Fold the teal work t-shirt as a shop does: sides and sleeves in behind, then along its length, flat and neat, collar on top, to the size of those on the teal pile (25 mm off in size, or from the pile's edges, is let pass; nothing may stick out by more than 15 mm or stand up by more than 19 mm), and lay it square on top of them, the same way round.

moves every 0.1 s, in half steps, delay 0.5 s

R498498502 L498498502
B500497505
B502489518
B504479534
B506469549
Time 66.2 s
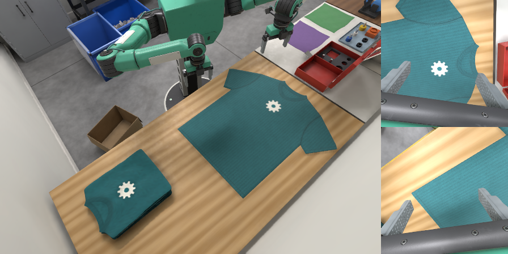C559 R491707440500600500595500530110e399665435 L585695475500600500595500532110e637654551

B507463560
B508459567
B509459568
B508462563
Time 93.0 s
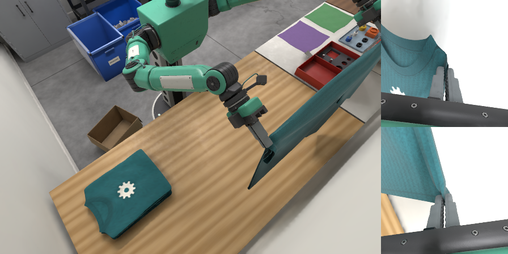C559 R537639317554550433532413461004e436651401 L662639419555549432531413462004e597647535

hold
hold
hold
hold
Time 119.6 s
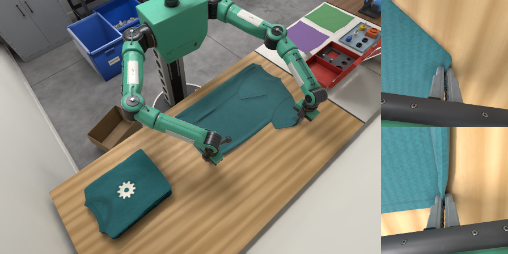C559 R502767360498600502563503422004e419693397 L625768416498600502563503422004e591695499

R496498502498500498500 L498486506
R496494504496500498500 L498470506498500498500
R496488504496500498500 L494454508498500498500
R496482504494500496500 L493444512496500496500
R496478506494500494500 L493442512496500496500
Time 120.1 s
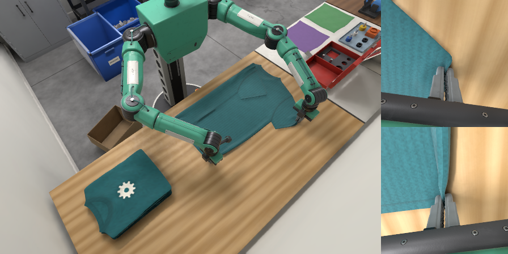C559 R502767361498600502563503422004e419693396 L625768416498600502563503422004e591695500

R496478506494500494500 L491440516496500498500e515466523
R494480506494500496500 L487442517496500498500e515462525
R494480508494500496500 L483442521496500498500
R494482508494500496500 L481444525496500498500
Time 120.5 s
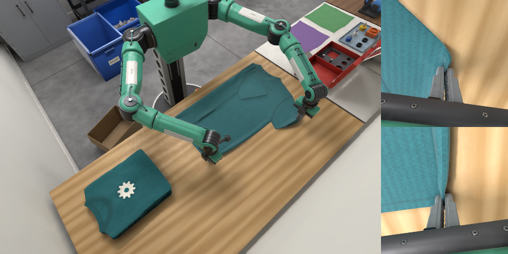C559 R502766361500600500563500422004e417693396 L624762417500600500563501423004e595691503

R494480508494500496500 L480446527496500496500
R493482512494500496500 L478452529496500496500
R491482512494500496500 L476452531496500498500
R491484512494500496500 L474452533496500498500
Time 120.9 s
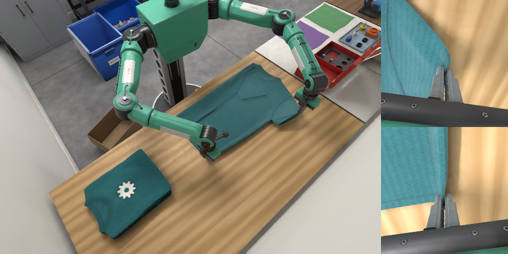C559 R501762362504600495563494423004e413690396 L622749420502600497563496423004e600683511

R491486512494500494500 L472456536496500498500
R489486511494500494500 L470460538496500498500e512476537
R489486513494500496500 L468466538496500498500
R489488513494500496500 L468470540496500498500
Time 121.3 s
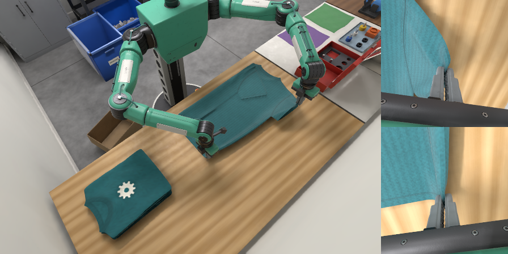C559 R499758363507599491562488423004e408689396 L618739425505600494563492423004e604676520

R489492513494500496500 L467476542498500498500
R489492513494500496500 L465476544498500498500
R489492515494500496500 L463480544496500498500
R489492515494500494500 L463480546496500496500e506486536
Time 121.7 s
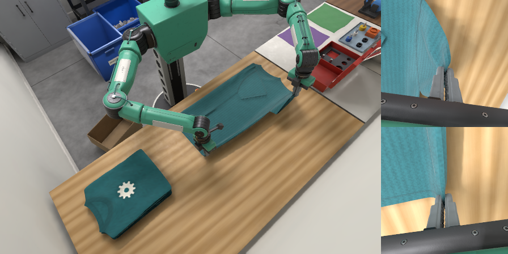C559 R498755365511598486562482424004e403687396 L612730432507599491563489423004e608671529

R487492515494500494500 L463484548496500496500
R487494515494500496500 L461486548
R489496515496500496500 L463492548498500498500
R489498513496500496500 L463496546496500498500
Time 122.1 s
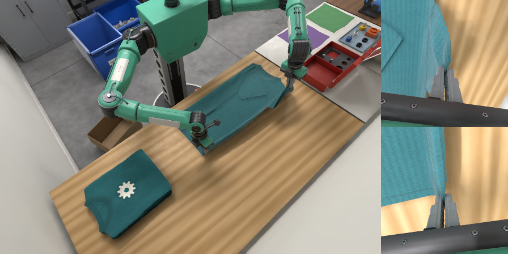C559 R496754368514597482561477424004e398686397 L605725441509599489563486423004e610668539

R487498515494500496500 L463502546496500498500
R487500515494500496500 L463506548496500498500e504502534
R487502515494498496500 L463510548496500498500e502500530
R489502515494500494500 L461514546496500498500
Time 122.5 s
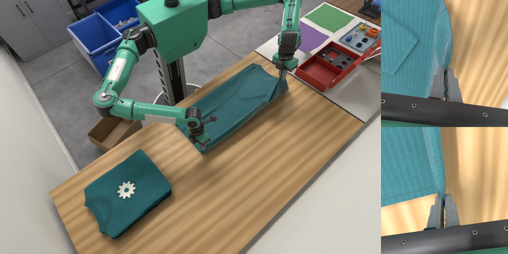C559 R493752371518596478560472425004e393686398 L597722451511598486562482424004e612666548

R489504515494500494500 L463518546498500498500
R489504515494500496500 L465520546498500496500
R489504513494500496500 L465520542496500496500
R489504511494500496500 L468522540496500498500
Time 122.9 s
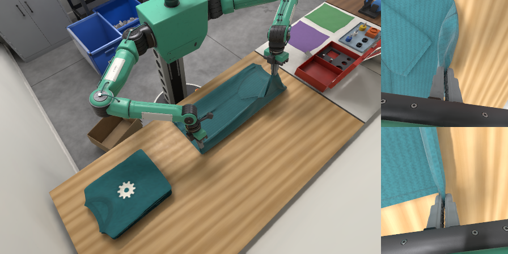C559 R491752374521594474559467427004e388686398 L589723461514598483562478425004e613667557

R489506513494500496500 L470528538496500498500
R489508513494500496500 L470534538496500498500e501508518
R491510512494500496500 L470538536496500498500e501510514
R491512512494500494500 L472540534496500498500
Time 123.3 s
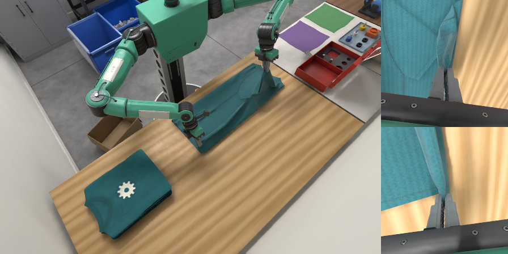C559 R489754377524592470558461428004e384687400 L581727470516597481561475425004e614668563

R491512512494500494500 L474544533498500498500
R491512510494500496500 L476544529498500498500
R493512510494500496500e496502502 L478546527496500496500
R493514510494500496500 L481548525496500496500
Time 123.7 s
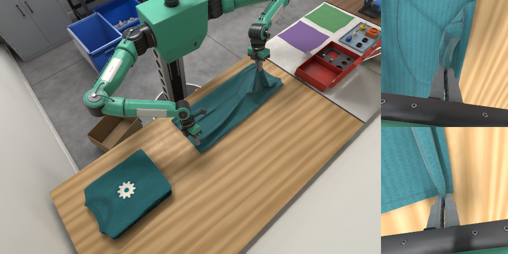C559 R487755379527590466557456430004e381689401 L575733478518596477561471426004e614671568

R494512508494500496500 L485544521496500498500
R496510506496500496500 L487538515496500498500
R498508504496500496500 L489530511e501510490
R498506502 L494522508
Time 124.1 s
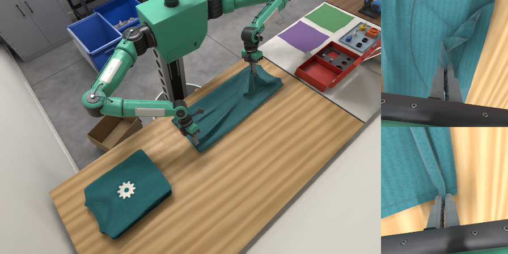C559 R485758381530587462555451432004e378691402 L569743485520595476560469427004e614675570

R498502502 L498510504498500500500
hold
hold
hold
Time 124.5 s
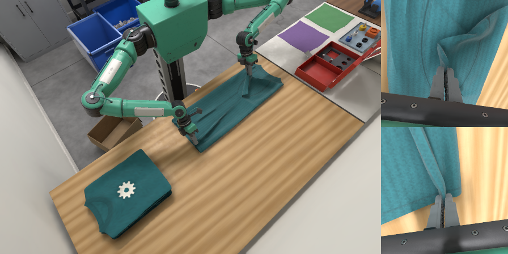C559 R484761382533585459553447434004e376692402 L566753489522594473559465427004e615681571

hold
hold
L500500500
L502500496
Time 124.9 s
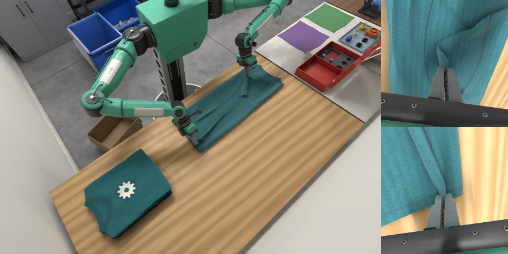C559 R484762382534584458553446434004e376692402 L566755489522594472560465428004e615681570

hold
hold
hold
hold
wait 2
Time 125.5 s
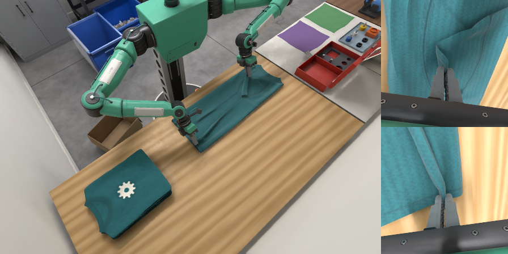C559 R484762382534584458553447434004e375692402 L566755489522594472559465428004e615681570

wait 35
L502496496
L507490490502500500500
L513484485
L517482479502500502500
L522478473502500502500
L524474469504500502500
L524472469
L524472469502500502500
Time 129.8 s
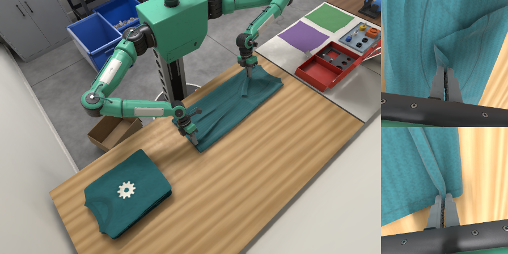C559 R484762382534584458553447434004e375692402 L567754487522594473559465428004e615681569

L526472469504500502500e499482484
L526474469504502502500e497482480
L526474469504502502500e497484480
L524474469504500502500
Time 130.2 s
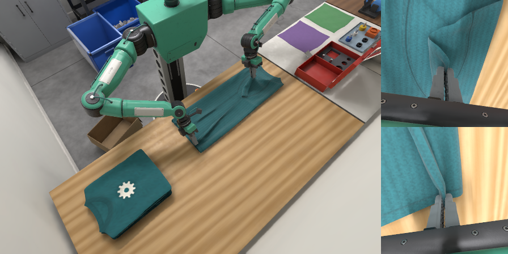C559 R484762382534584458553447434004e375692402 L572750482520595475560468427004e615679568

L524472469502500502500
L526472469502500502500
L526472469504500502500
L526474469504500502500
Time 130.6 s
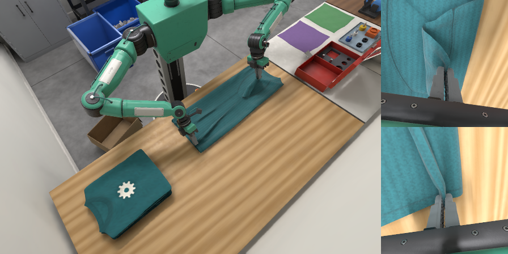C559 R484762382534584458553447434004e375692402 L578744475519596478560471426004e615675565

L524474469504500504500
L524472469
L526472469504500502500e494482470
L524474469504500502500
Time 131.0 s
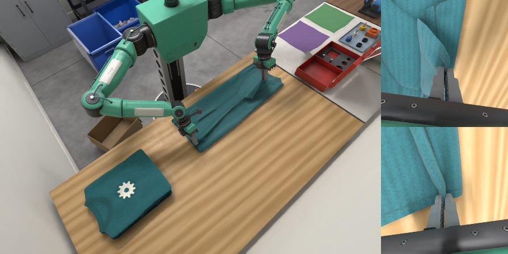C559 R484762382534584458553447434004e375692402 L583739468516597480561474425004e614673561

L522476473502500502500
L519478477502500502500
L515482483
L509488488502500500500
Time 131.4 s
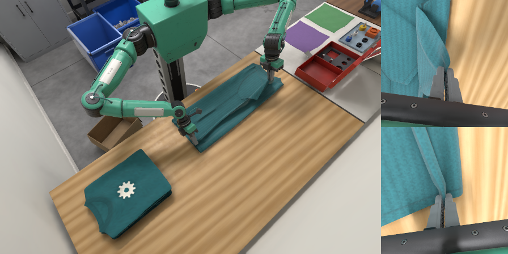C559 R484762382534585458553447434004e375692402 L589734461514598483561478424004e614671557

L502494496
hold
L500498502
hold
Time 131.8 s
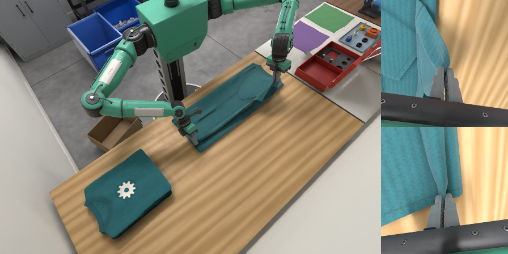C559 R484762382534585458553447434004e375692402 L594729454512598486562481423004e613668552

hold
hold
hold
hold
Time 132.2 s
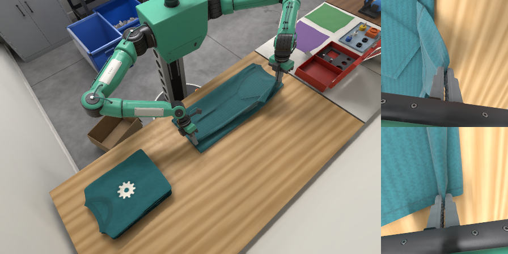C559 R484762382534584458553447434004e375692402 L595727453512598487562482423004e612667550

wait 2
L500498498500500502500
L502498492502500502500
L505500484
L507500478502500502500
L508500472502500502500
L510500471504498502500
L510500471504498504500
L510500471
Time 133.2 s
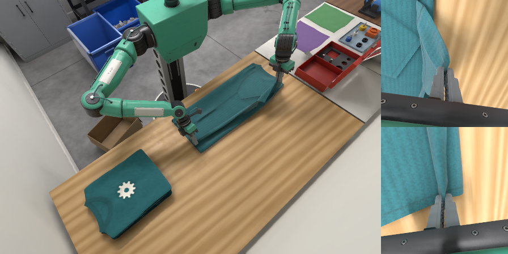C559 R484762382534584458553447434004e375692402 L596727452511599487562483423004e612668549

L510500471502500502500e490500463
L510498471504500502500e488496463
L508498472
L507500476502500502500
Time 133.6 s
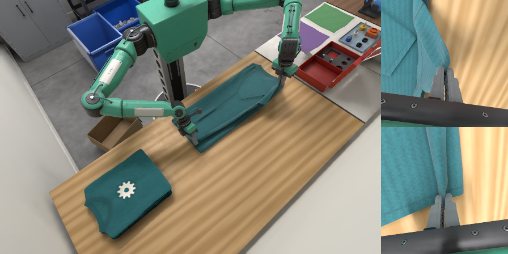C559 R484762382534584458553447434004e375692402 L598728446509599489562486423004e611668543

L505500482
L503498488500500502500
L502498496
hold
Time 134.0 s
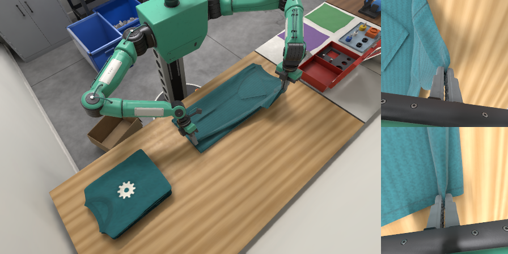C559 R484762382534584458553447434004e375692402 L600728439507599492563489423004e609668536

hold
hold
L498498502
hold
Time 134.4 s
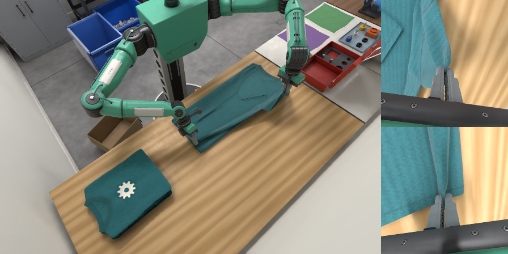C559 R484762382534585459553447434004e375692402 L601728434505600493563491423004e608668531

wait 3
L500498502502500500500
hold
L496500508500500500500
L493500514
L491502521498500498500
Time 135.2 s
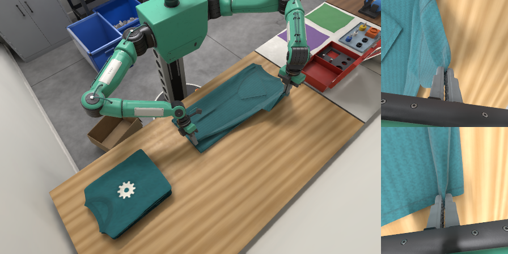C559 R484762382534584459553447434004e375692403 L602728434505600493563491423004e608668531

L486504529496500498500
L482508537496500498500
L482510541496500498500e508498531
L480512541498500498500
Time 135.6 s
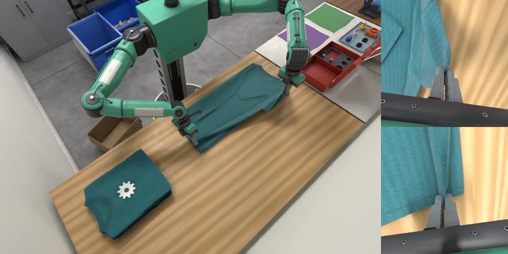C559 R484762382534585459553447434004e375692403 L601729435505600493563492423004e608669531

L478512541498500496500
L478512541496500496500
L478514539496500498500
L480516539496500498500
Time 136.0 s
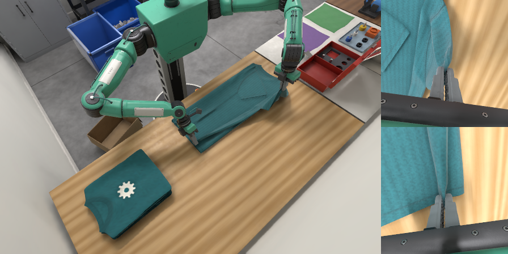C559 R484762382534584459553447434004e375692403 L598730441507599491563488423004e610669537

L480516539496500498500
L478516537496502496500
L478518537496500496500
L478520537496500498500e504504526
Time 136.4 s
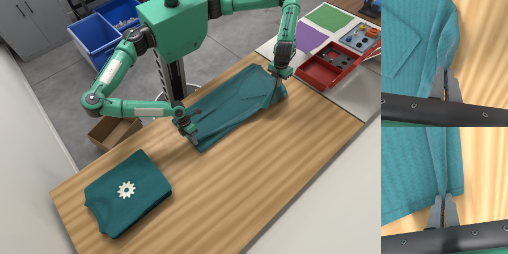C559 R484762382534584459553447434004e375692403 L594733450510599488563485424004e612669545

L480522537496500498500
L480522535496500496500
L478524535496500496500
L478522533494500496500
